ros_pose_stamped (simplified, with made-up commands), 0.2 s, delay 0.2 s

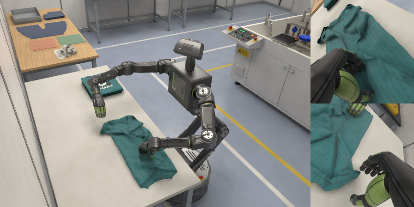R 607 -167 125, 6 0 -100, 1 100 0, 58, tips 15 10 125, 21 83 125, 4 83 125, -13 84 121, -27 86 110. L 448 241 20, 0 -1 -100, 0 100 -1, 50, tips 16 -14 125, 21 -79 126, 4 -80 125, -13 -80 121, -27 -82 109. Base. Camera 991 1309 1274, -39 -71 -58, -89 47 2
right_pose: {position: {x: 0.6073, y: -0.1665, z: 0.1247}, orientation: {x: 0.003, y: 1.000, z: 0.000, w: 0.030}}
right_gripper: {position: 0.0578}
right_thumb: {thumb_x: 0.0151, thumb_y: 0.0104, thumb_z: 0.1246}
right_index: {index_x: 0.0210, index_y: 0.0830, index_z: 0.1251}
right_middle: {middle_x: 0.0037, middle_y: 0.0834, middle_z: 0.1251}
right_ring: {ring_x: -0.0130, ring_y: 0.0842, ring_z: 0.1214}
right_little: {little_x: -0.0275, little_y: 0.0857, little_z: 0.1096}
left_pose: {position: {x: 0.4482, y: 0.2411, z: 0.0202}, orientation: {x: 0.002, y: 1.000, z: -0.004, w: 0.001}}
left_gripper: {position: 0.0502}
left_thumb: {thumb_x: 0.0156, thumb_y: -0.0142, thumb_z: 0.1246}
left_index: {index_x: 0.0212, index_y: -0.0792, index_z: 0.1259}
left_middle: {middle_x: 0.0041, middle_y: -0.0796, middle_z: 0.1255}
left_ring: {ring_x: -0.0127, ring_y: -0.0798, ring_z: 0.1214}
left_little: {little_x: -0.0272, little_y: -0.0816, little_z: 0.1089}
base: {forward: 0.0000, left: 0.0000, turn_left: 0.000}

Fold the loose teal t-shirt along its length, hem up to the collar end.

right_pose: {position: {x: 0.6192, y: -0.1312, z: 0.1061}, orientation: {x: 0.003, y: 0.998, z: 0.002, w: 0.063}}
right_gripper: {position: 0.0584}
right_thumb: {thumb_x: 0.0152, thumb_y: 0.0098, thumb_z: 0.1245}
right_index: {index_x: 0.0210, index_y: 0.0832, index_z: 0.1251}
right_ring: {ring_x: -0.0129, ring_y: 0.0844, ring_z: 0.1214}
right_little: {little_x: -0.0273, little_y: 0.0857, little_z: 0.1096}
left_pose: {position: {x: 0.4478, y: 0.2411, z: 0.0187}, orientation: {x: 0.002, y: 1.000, z: -0.003, w: 0.000}}
left_gripper: {position: 0.0501}
left_thumb: {thumb_x: 0.0157, thumb_y: -0.0152, thumb_z: 0.1246}
left_index: {index_x: 0.0202, index_y: -0.0802, index_z: 0.1249}
left_middle: {middle_x: 0.0040, middle_y: -0.0803, middle_z: 0.1256}
left_ring: {ring_x: -0.0131, ring_y: -0.0794, ring_z: 0.1217}
left_little: {little_x: -0.0275, little_y: -0.0823, little_z: 0.1091}
base: {forward: 0.0000, left: -0.0002, turn_left: 0.000}
